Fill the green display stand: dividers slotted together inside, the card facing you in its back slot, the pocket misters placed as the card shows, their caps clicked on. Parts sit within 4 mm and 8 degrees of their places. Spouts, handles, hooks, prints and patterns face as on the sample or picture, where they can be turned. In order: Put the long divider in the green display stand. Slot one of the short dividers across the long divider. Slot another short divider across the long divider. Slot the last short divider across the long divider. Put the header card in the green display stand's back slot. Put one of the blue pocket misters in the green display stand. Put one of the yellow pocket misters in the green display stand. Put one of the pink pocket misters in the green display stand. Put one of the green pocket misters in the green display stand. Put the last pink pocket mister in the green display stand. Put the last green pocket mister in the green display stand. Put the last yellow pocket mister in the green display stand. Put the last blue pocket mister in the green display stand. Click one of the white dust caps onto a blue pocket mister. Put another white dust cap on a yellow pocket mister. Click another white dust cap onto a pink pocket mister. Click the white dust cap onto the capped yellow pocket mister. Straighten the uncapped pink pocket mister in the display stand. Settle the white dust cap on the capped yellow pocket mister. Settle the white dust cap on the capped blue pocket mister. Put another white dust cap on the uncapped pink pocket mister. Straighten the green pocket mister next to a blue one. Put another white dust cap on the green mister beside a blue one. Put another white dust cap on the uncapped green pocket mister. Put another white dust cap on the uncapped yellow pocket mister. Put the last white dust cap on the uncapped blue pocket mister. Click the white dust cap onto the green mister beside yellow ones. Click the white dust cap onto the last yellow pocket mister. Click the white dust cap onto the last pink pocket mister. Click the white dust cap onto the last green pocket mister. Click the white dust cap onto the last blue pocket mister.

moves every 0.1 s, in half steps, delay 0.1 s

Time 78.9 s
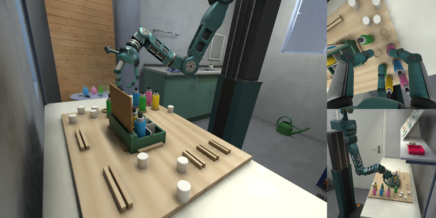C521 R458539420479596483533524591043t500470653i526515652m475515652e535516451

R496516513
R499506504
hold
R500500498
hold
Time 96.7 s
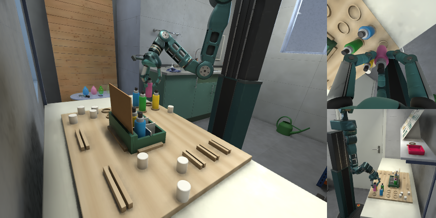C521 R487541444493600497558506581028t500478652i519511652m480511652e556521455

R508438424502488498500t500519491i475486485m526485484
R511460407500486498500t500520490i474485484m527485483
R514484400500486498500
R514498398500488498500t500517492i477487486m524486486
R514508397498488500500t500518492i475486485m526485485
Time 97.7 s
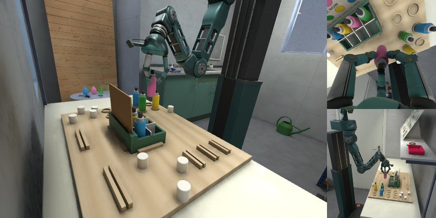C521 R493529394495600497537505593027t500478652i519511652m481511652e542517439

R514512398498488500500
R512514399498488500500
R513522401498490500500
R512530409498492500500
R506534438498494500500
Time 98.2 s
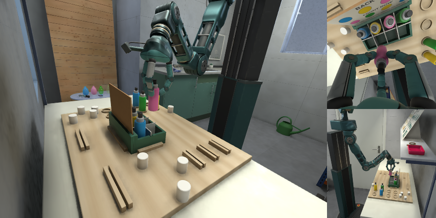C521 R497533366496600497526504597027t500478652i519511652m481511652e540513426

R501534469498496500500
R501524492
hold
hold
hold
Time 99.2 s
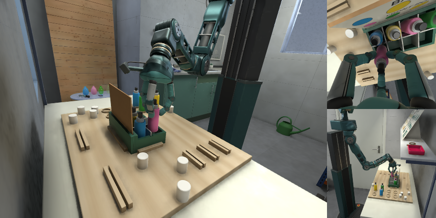C521 R498547357496600496523505597027t500478652i519511652m481511652e542513426

R500526500
R500512500
Ri474486484
Ri474486484
Ri474486484
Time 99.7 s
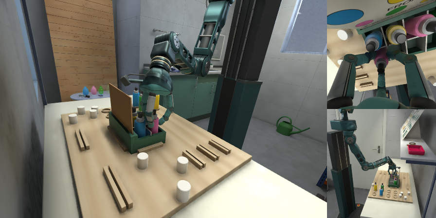C521 R498553357495600496523505597028t500478652i519511652m480511652e543514427

Rt500515494i479489489m521488489
R500500500t500505498i493496497m507496497
R500502500t500499500i501500500m499500500
Rt500499500
Rt500498500i501501500m499501500
Rt500498500i501501500m499501500
R500498500t500495500i505503500m495503500
R500482500t500495500
R500462500t500497500m497502500
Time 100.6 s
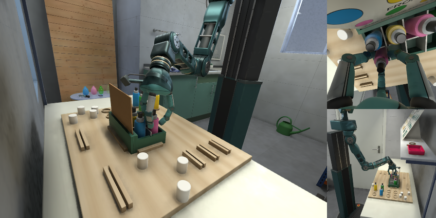C521 R498552357495600496523505597040t500472652i524514653m475514653e543514427

R499442506500506500500
R496430515500512500500
R491436534500514498500
R485454557500516498500
R478478578500520500500
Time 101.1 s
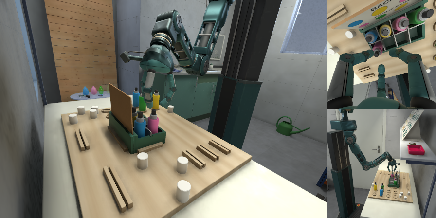C521 R496537364495600495533506594043t500471652i526515653m474515653e541514427

R474496593500524500500
R475504597500524498500
R475504597500524498500
R475504595500526498500
R474504593500526500500
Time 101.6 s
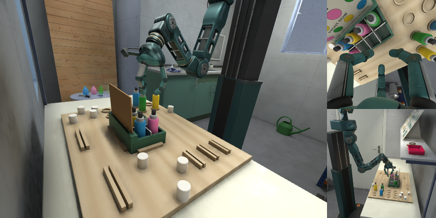C521 R489536391496600495554507584043t500471652i526515653m474515653e545518440

R473504595500524500500
R475504595500522500500
R476506593500520500500
R477510587502516500500
R483520561502512500500
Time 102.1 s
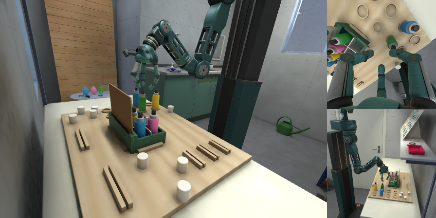C521 R483538416495600495569507572043t500471652i526515653m474515653e549520449

R491524532500508500500
R496518511
hold
R500500500
hold
R500502500
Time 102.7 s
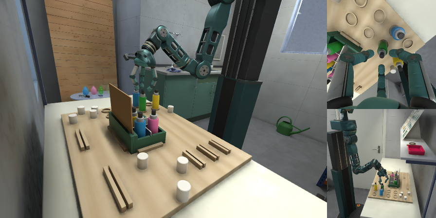C521 R481542420495600495572507569043t500471652i526515653m474515653e551520451

R500512500
R502526498
R502540498
R500548500
R500542502
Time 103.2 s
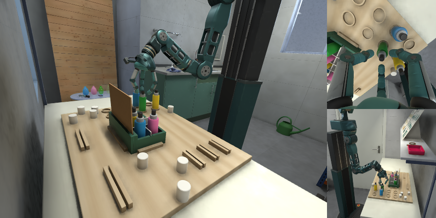C521 R481547420495600495572507569043t500471652i526515653m474515653e554521451

R500532500500500500500
R500518500
hold
hold
hold
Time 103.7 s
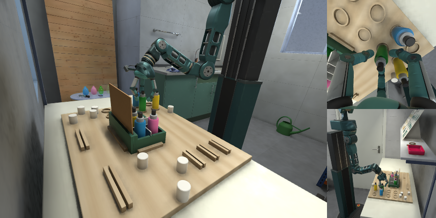C521 R481554420495600495572507569043t500471652i526515653m474515653e557521452

R500500500t500504501i495497500m505497500
hold
Rt500505500m505497500
Rt500506500i495497500m505497500
Rt500506500i495497500m505497500
R500498500t500501499i498499499m502499499
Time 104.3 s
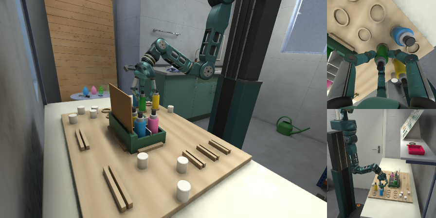C521 R481554420495600495572507569031t500476653i521512653m479512653e557521452

R500482500t500509496i489493494m512493494
R499464496t500517491i479488487m522487486
R504450475500494500500t500522489i473485483m527484482
R510446450502486500500
R514454425502480500500t500520490m526485484
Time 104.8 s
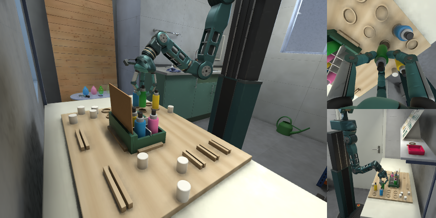C521 R482546417495600495569507572027t500478652i519511652m481511652e554521451

R517466406500478498500
R520472398500474498500
R520476398500472498500
R520480398500472500500
R520482398500472500500
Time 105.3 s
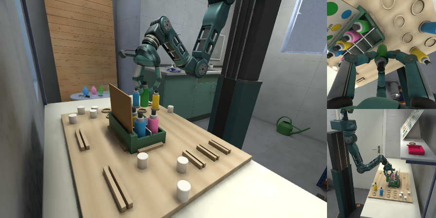C521 R488537388497600495549506587027t500478652i519511652m481511652e542517438

R520488398500474498500
R517498406500480498500
R512514435498486500500
R507524467498492500500
R504518487498496500500
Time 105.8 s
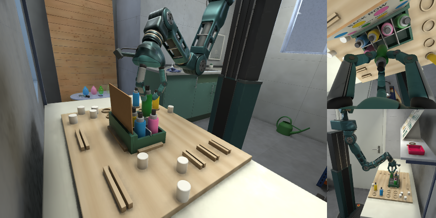C521 R492538367498600496533505594027t500478652i519511652m481511652e539513428

hold
hold
hold
R498512500498500500500
R500526502
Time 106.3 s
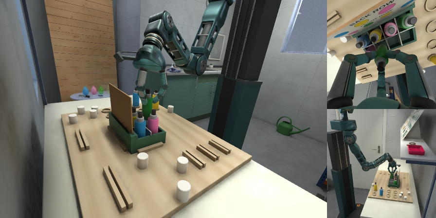C521 R492540367498600494532506594027t500478652i519511652m481511652e539514429

R500536502498500502500
R500542502
R500542500
R500538500
R500526500
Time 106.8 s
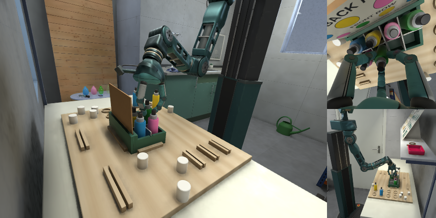C521 R492550367497600494532507594027t500478652i519511652m481511652e542515432

R500516500
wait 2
R500500500
hold
Rt500515493i480489489m521489489
R500502500t500505498i493496497m507496497
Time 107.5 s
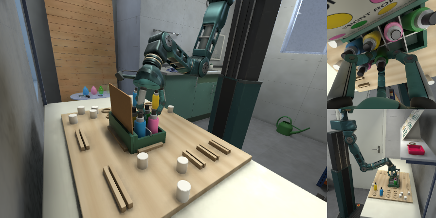C521 R492553367497600494532507594028t500478652i519511652m481511652e543516432

Rt500499500i501500500m499500500
Rt500499500
Rt500498500i501501500m499501500
Rt500498500i502501500m498501500
R500498500t500495500i504502500m495503500
R500480500t500495500i504503500
R501458504
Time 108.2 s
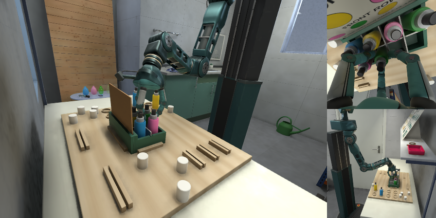C521 R492552367497600494532507594038t500473652i523513652m476514652e543516432

R501440518500502500500
R502434536
R504454566502502500500
R507480592
R508496602502502500500
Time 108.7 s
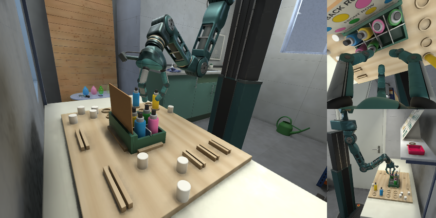C521 R493539381496600494534507594043t500470652i526515652m474515652e543517437

R509500606
R509502606502502502500
R509502604502504502500
R507502604
R507502604502502500500
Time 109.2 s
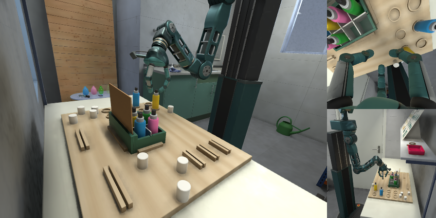C521 R495539410495600494536507593043t500470652i526515652m474515652e554520450

R509504604502502502500
R508508598
R505516570502502500500
R502524538
R500518514
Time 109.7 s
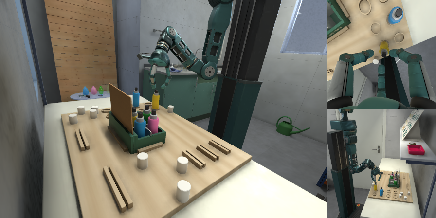C521 R497541430494600495537507592043t500470652i526515652m474515652e561521454

R498506502
hold
hold
R500514500
R500528500
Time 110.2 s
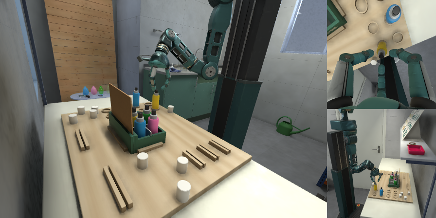C521 R497543431494600496537506593043t500470652i526515652m474515652e562521454

R500542500
R500548500
R500542500
R500530500
R500516500
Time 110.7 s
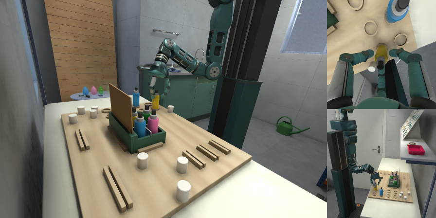C521 R497554431495600496537506593043t500470652i526515652m474515652e568521454

hold
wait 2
R500500500t500504500i496498500m504497500
R500502500
Rt500504500i496498500m504497500
Rt500504500i496498500m504497500
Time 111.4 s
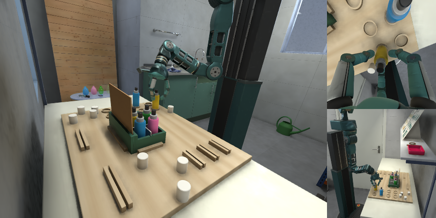C521 R497555431495600496537506593036t500474652i523513652m477513653e568521454

Rt500504500i496498500m504497500
R500496500t500504500i496498500m505497500
R500480500t500501500i499499500m502499499
R499460496t500508496i489494495m512493494
R494450473t500516492i480488488m521488487
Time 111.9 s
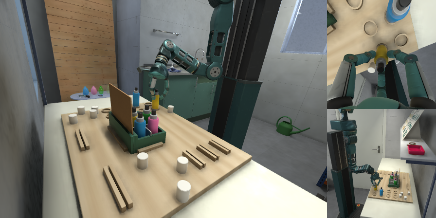C521 R497554431495600496537506593031t500476653i521512653m479512653e568521454

R487450445t500522489i474485483m527484483
R483460420t500518492i477487487m524486486
R481472404t500514494i483490491m519489490
R479478396
R477482394500500498500t500516493i480489489m521488488
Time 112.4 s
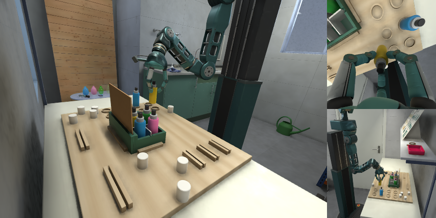C521 R493542412495600496537506593028t500477652i519511652m481511652e553520449

R477484396t500518491i478487487m524486486
R480484398500500500500t500520490i475486485m526485484
R480486400
R481492406
R485506433
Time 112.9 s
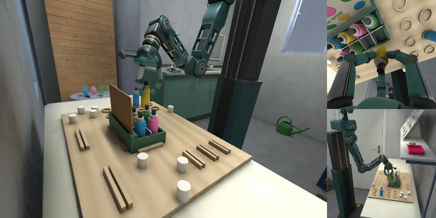C521 R487538384496600497538504593028t500478652i519511651m481511652e539515434

R492516463
R498514486
R500504498t500514494i482490491m519488490
Ri483490491m519489490
hold
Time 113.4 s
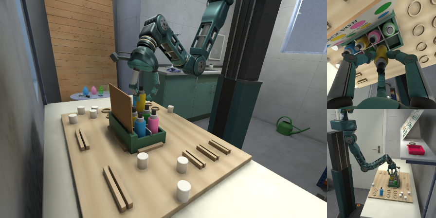C521 R485540376495600497538505593028t500478652i519511652m481511652e539514432

R500502500
R500512500500500498500
R500524502
R500536502
R500542500498500500500
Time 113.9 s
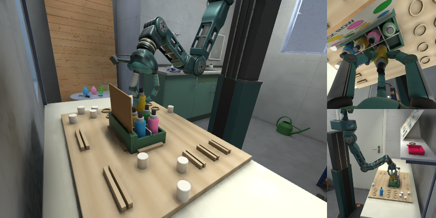C521 R485544376496600496538505593028t500477652i519511652m481511652e540515434

R500542500
R500536500
R500526500
R500516500
hold
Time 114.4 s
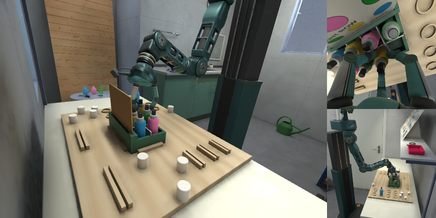C521 R485553376496600496538505593028t500477652i519511652m481511652e542516436

hold
R500500500
hold
Rt500511496i487492494m514491493
Rt500504499i495497498m505497498
R500502500t500499500i501500500m499500500
hold
Rt500498500i501501500m499501500
Rt500498500i502501500m498501500
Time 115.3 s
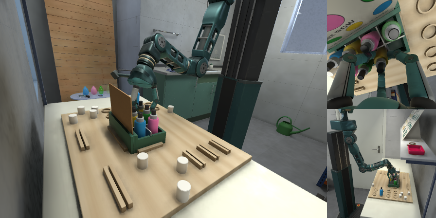C521 R485554376496600496538506593032t500475652i521512652m479512652e542516436

R500498500t500496500i504503500m495503500
R500478500t500496500i504503500
R498456502
R495436519
R490428540
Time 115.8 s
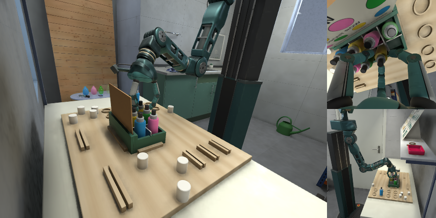C521 R485547377496600495537506593042t500471652i525514652m474515653e541516435

R482446568500502500500
R478472591
R476484603502504500500
R474486605
R474488605502502500500
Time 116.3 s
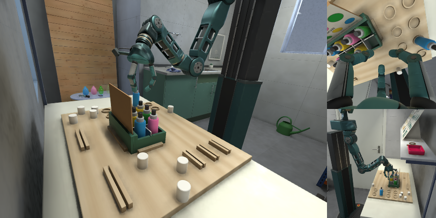C521 R479536402495600495540506592043t500470652i525515652m474515653e539517443

R474488603502502500500
R476488603500502502500
R476492601500502502500
R479510586502502500500
R482528568502502500500
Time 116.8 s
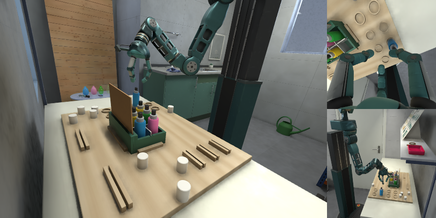C521 R473534427494600495541507591043t500470652i525515652m474515653e537517451

R490542540502502500500
R497544517
R499528504
hold
hold
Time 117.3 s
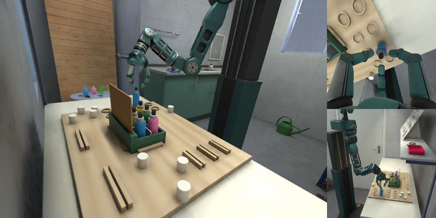C521 R471543435495600496542506591043t500470652i525515652m474515653e540518454

hold
R500512498
R500528498
R500540498
R502546500
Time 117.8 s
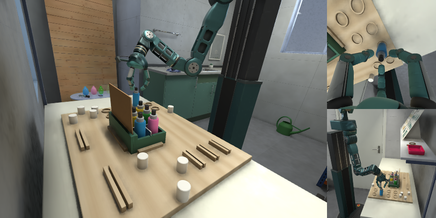C521 R471547435495600496542506591043t500470652i525515652m474515653e541518454

R502542500
R500532500
R500516500
R500506500
hold
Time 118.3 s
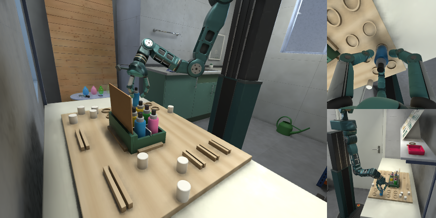C521 R471555435495600496542506591043t500470652i525515652m474515653e544519454

hold
Rt500502500i498499500m503499500
R500502500t500505500i496498500m504497500
hold
R500500500t500505500i496498500m505497500
Rt500505500i496498500m505497500
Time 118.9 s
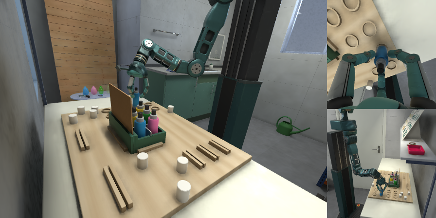C521 R471556435494600496542506591035t500475652i522513652m478513653e545519454

R500496500t500505500i496498500
R500482500t500501500i499500500m502499499
R500464498t500508496i490494495m512493494
R503452479t500516492i480489489m522487488
R505450457t500522489i474485484m527484483
